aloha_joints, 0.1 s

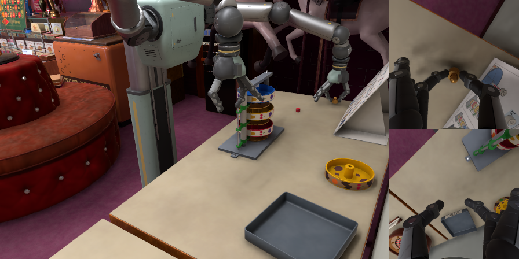R joints 135 46 -134 106 -74 26 83, 513 -317 1047, -1 0 -100, 51 86 -1, 41, tips 0 -30 145, 23 102 129, 0 29 147, -23 98 133. L joints 90 32 -126 39 -64 27 -56, 658 455 829, 0 0 -100, 94 34 0, 18, tips 0 19 144, 23 -89 140, 0 -16 146, -23 -88 140. Torso joints 730. Base. Camera 942 -1075 1385, -54 73 -43, 82 57 -6
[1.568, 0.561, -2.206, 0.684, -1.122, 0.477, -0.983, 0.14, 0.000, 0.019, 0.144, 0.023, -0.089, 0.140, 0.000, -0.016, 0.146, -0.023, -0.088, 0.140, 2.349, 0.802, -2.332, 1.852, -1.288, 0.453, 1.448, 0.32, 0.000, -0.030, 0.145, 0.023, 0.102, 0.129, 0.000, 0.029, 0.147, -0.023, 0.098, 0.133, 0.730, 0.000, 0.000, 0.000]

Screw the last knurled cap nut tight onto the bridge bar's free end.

[1.633, 0.617, -2.156, 0.798, -1.177, 0.417, -0.925, 0.02, 0.000, 0.003, 0.138, 0.023, -0.086, 0.142, 0.000, 0.007, 0.135, -0.023, -0.081, 0.144, 2.350, 0.803, -2.332, 1.853, -1.288, 0.452, 1.448, 0.33, 0.000, -0.030, 0.144, 0.023, 0.102, 0.129, 0.000, 0.029, 0.146, -0.023, 0.102, 0.129, 0.730, 0.000, 0.000, 0.000]
